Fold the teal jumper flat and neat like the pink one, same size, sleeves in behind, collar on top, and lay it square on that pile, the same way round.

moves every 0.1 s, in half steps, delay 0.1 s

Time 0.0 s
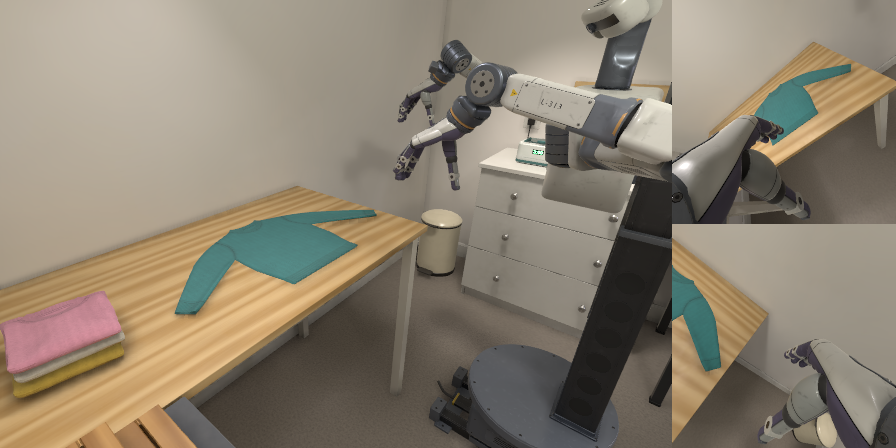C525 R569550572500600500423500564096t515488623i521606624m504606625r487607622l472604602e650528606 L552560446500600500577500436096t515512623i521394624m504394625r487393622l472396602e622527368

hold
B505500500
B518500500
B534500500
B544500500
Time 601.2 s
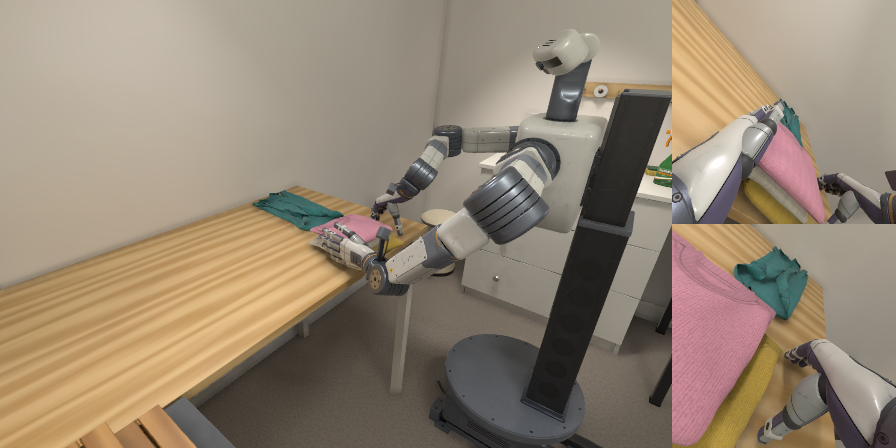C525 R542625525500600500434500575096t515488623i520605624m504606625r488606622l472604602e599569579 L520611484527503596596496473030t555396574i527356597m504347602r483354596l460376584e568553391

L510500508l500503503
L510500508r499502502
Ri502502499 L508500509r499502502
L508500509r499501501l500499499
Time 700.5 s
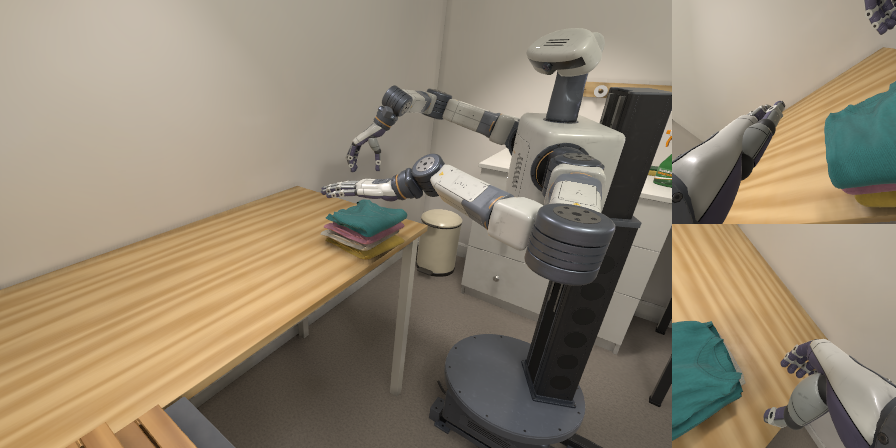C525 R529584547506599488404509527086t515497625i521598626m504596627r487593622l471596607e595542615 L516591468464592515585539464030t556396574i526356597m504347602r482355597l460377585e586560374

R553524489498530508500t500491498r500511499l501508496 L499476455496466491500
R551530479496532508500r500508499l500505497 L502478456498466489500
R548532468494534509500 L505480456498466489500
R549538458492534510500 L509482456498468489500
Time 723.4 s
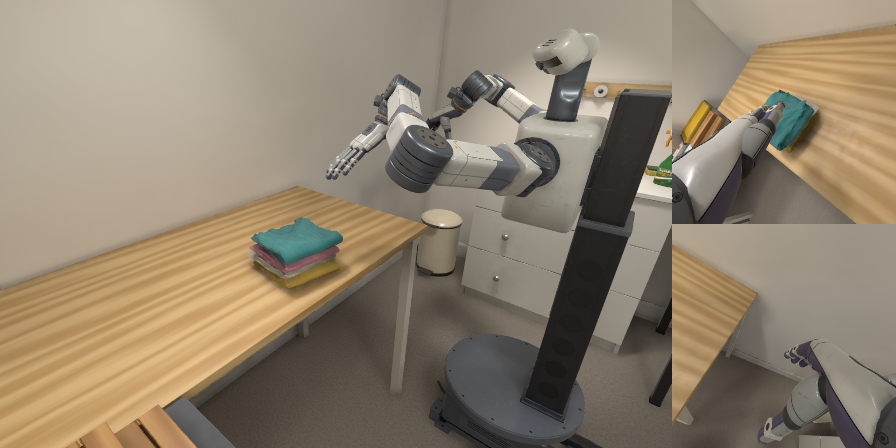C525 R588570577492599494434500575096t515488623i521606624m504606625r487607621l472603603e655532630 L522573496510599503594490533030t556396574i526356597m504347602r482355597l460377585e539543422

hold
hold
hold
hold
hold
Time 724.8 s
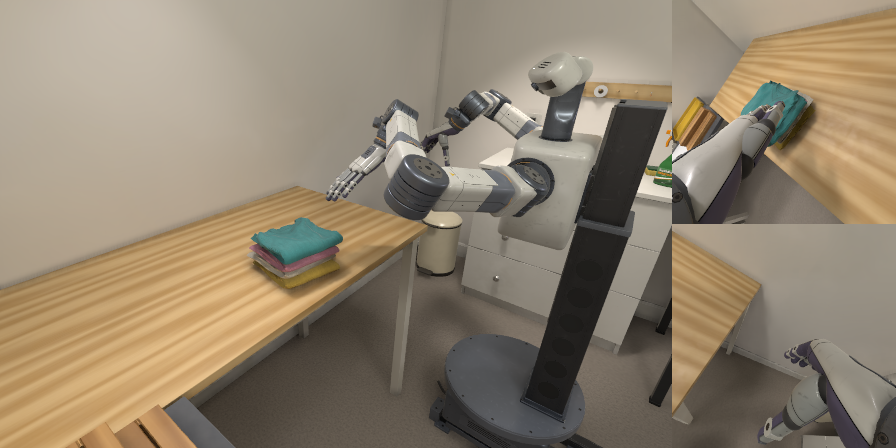C525 R588587577492599494434500575096t515488623i521606624m504606625r487607621l472603603e655549630 L522590495510599503594490533030t556396574i526356597m504347602r482355597l460377585e540559421

R500534500e502536499 L500534500e500536500
R500522500e502528499 L500522500e499530503
hold
L500500500
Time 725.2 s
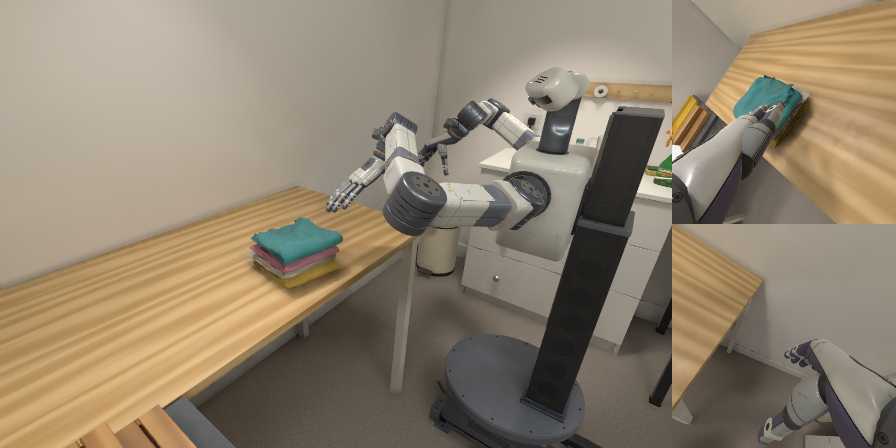C525 R587593577492599494434500575096t515488623i521606624m504606625r487607621l472603603e655555630 L522596495510599503594490533030t556396574i526356597m504347602r482355597l460377585e539565422

R500500500
hold
hold
hold
hold
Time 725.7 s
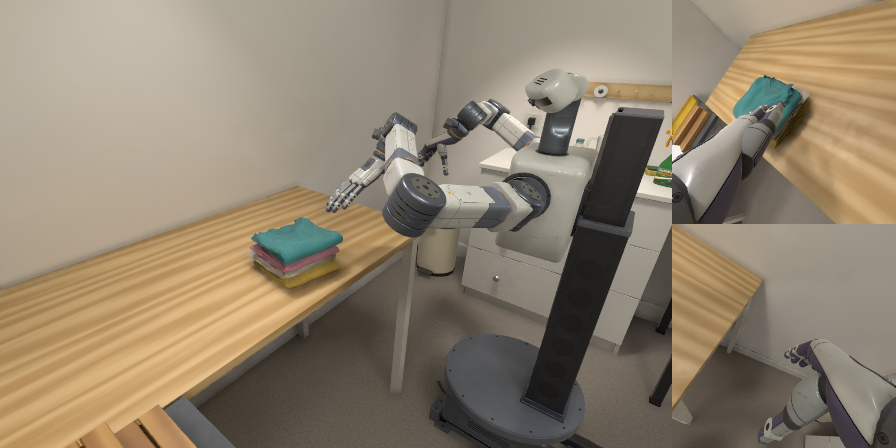C525 R587593577492599494434499575096t515488623i521606624m504606625r487607621l472603603e655554630 L522595495510599503594490533030t556396574i526356597m504347602r482355597l460377585e539565422

hold
hold
R500500500
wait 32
L502508511501500497500
L506518520502502496500
L509528528501502494500
L508534531503502493500
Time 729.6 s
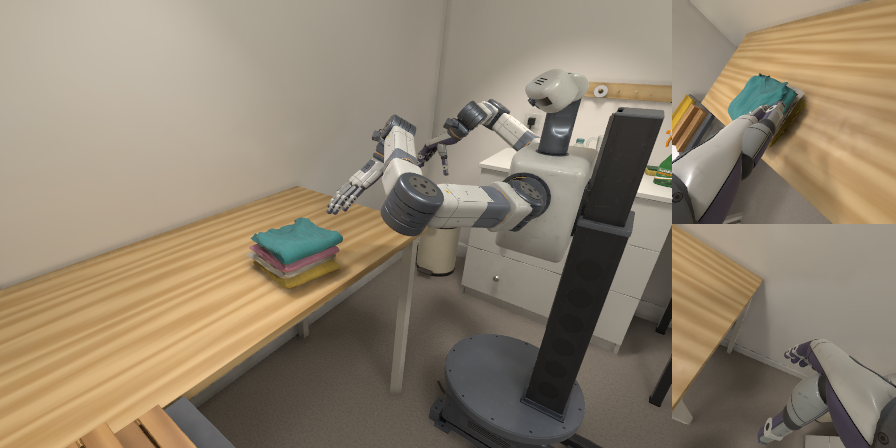C525 R587593577492599494434499575096t515488623i521606624m504606625r487607621l472603603e655554630 L523599499513599504594487532030t556396574i526356597m504347602r482355597l460377585e538565424

L505542530503502491500
L503548522503502491500
L501554512503502493500
L497556502504502495500
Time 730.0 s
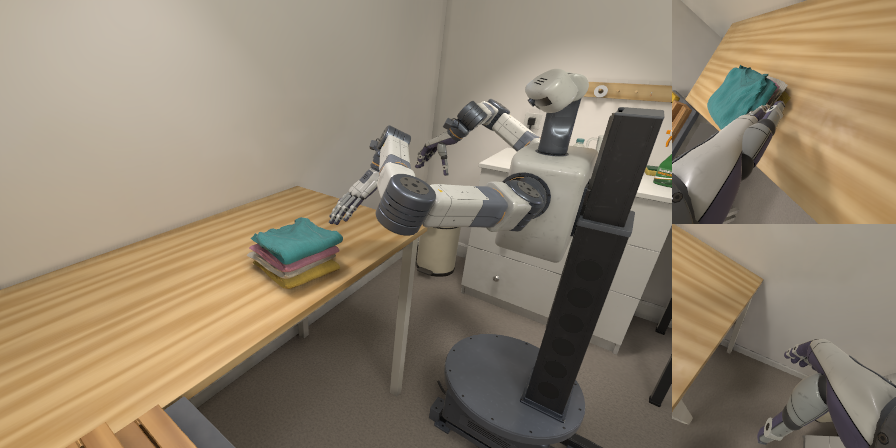C525 R587593577492599494434499575096t515488623i521606624m504606625r487607621l472603603e655554630 L524609504519598505593480530030t556396574i526356597m504347602r482355597l460377585e536568426

L492558496
L490556492
L489552491e505514489
L487544492e505510489
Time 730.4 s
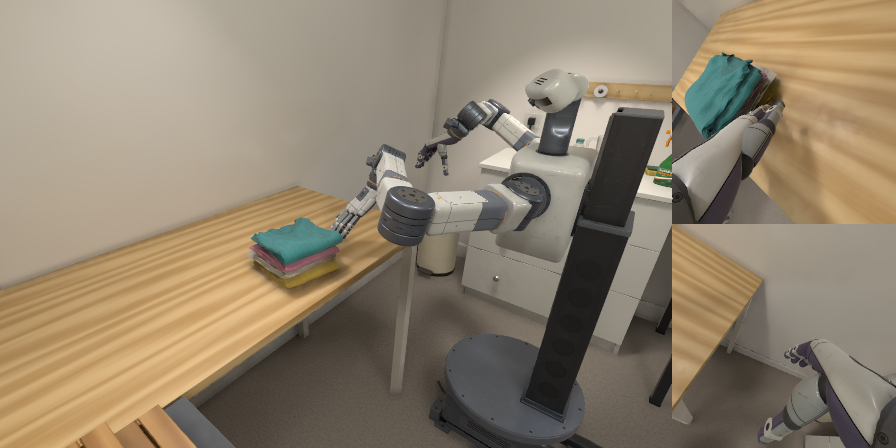C525 R587593577492599494434500575096t515488623i521606624m504606625r487607621l472603603e655554630 L522621503520598506593479529030t556396574i526356597m504347602r482355597l460377585e537572424

L488534489e506508491
L488524489499500503500e505508489
L493512493
hold
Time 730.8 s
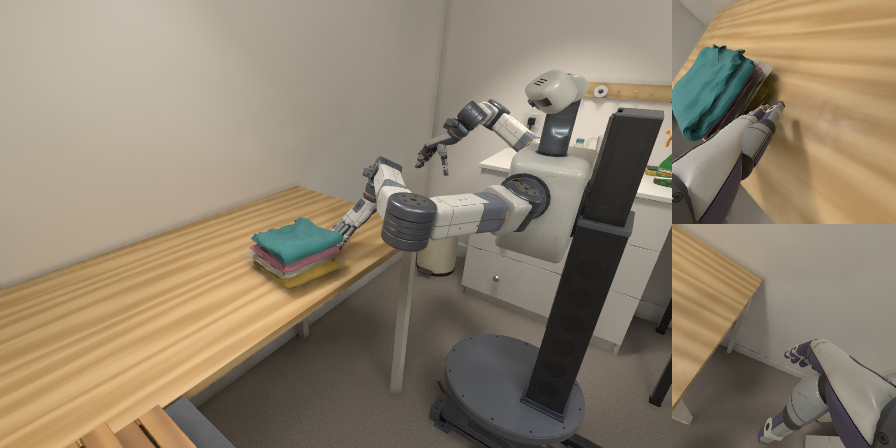C525 R587593577492599494434499575096t515488623i521606624m504606625r487607621l472603603e655555630 L520627501519598506594480529030t556396574i526356597m504347602r482355597l460377585e538574422

hold
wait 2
L496500498
L491500494498500501500
L486502490499500503500
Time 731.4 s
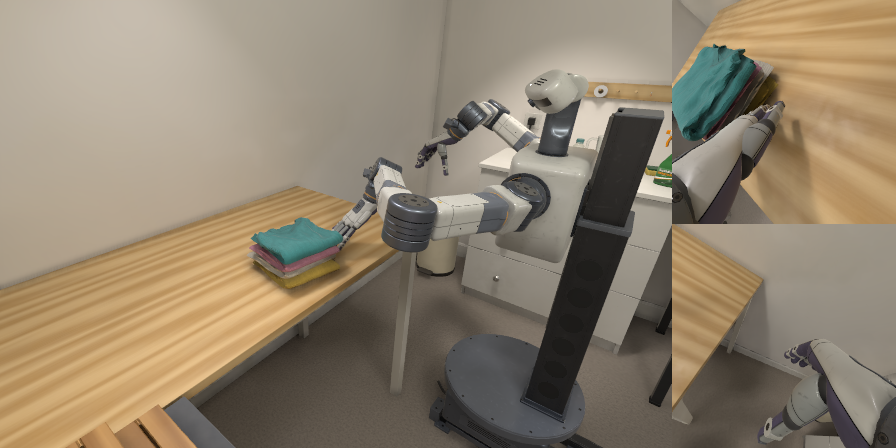C525 R587593577492599494434499575096t515488623i521606624m504606625r487607621l472603603e655555630 L519627500519598506594480529030t556396574i526356597m504347602r482355597l460377585e538574421

L484502487498500504500
L482502483498500504500r501501501
L479504483499502506500r500499500
L478504481497502507500r500499500
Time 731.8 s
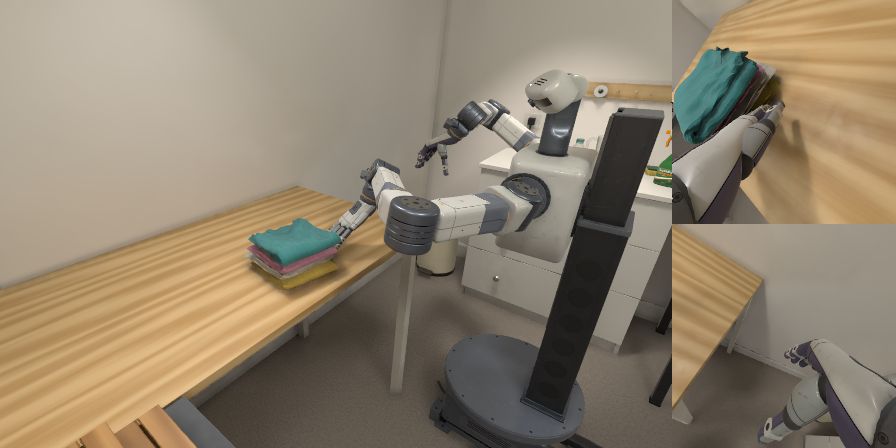C525 R587593577492599494434500575096t515488623i521606624m504606625r487607621l472603603e655555630 L516627497516599505594483529029t556396574i526356597m505348603r482356598l460377585e540575419

L479504483497500507500
L479504483500500507500r500499499
L479504483500502507500m500499499r500499498
L481506482497502507500
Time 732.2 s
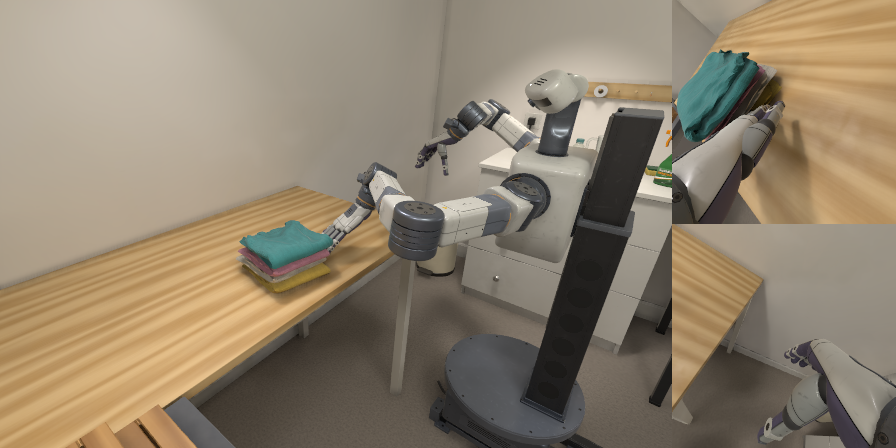C525 R587593577492599494434500575096t515488623i521606624m504606625r487607621l472603603e655555630 L511628493511599504595488528029t556396574i526356597m505347603r482355598l460377585e542577415

L481506482497502507500
L479506483497500507500r499500500
L479506483499500506500m499498498
L479508483499500506500r500500501
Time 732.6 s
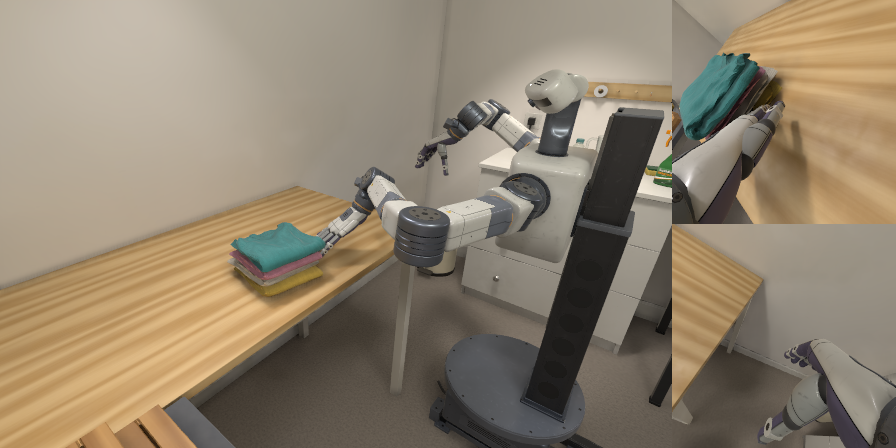C525 R588593577492599494434499575096t515488623i521606624m504606625r487607621l472603603e655555630 L506629490507600501596493528029t556396574i526356597m505347603r482355597l460377585e543578413

L479508483497502507500
L482506483497502507500m499498498
L483506485499500506500m499499499r500499499
L485506488501500504500r500499498
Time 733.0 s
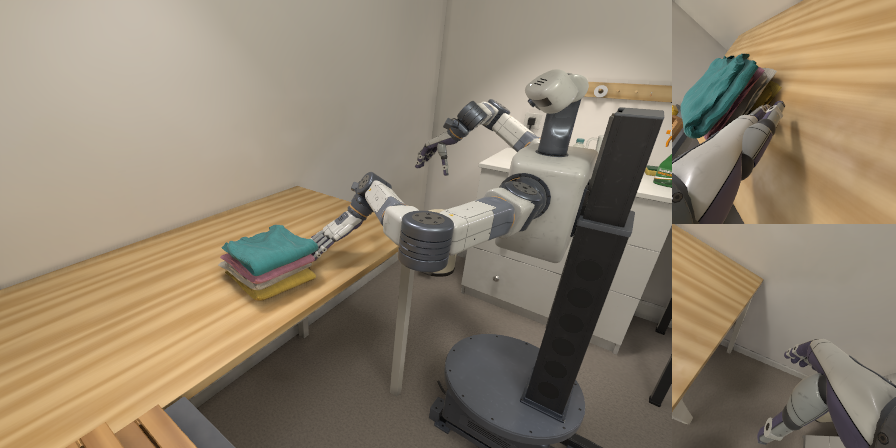C525 R587593577492599494434500575096t515488623i521606624m504606625r487607621l472603603e655555630 L502631486502600500596498526030t556396574i526356597m505346602r482355597l460377585e545580411

L490504492501500504500m499501501
Lm499502501
L499502498r500499498
Lm500499498
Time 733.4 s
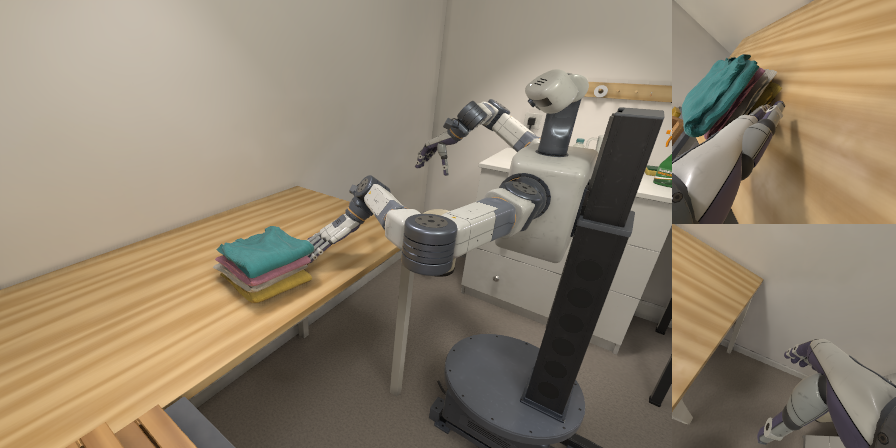C525 R587593577492599494434499575096t515488623i521606624m504606625r487607621l472603603e655555630 L500632484500600500596500526029t556396574i526356597m504348603r483356599l460377585e546580410

Lm500499499
Lm501500500
Lr500498497
Lm500499499
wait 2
Lm500499500
hold
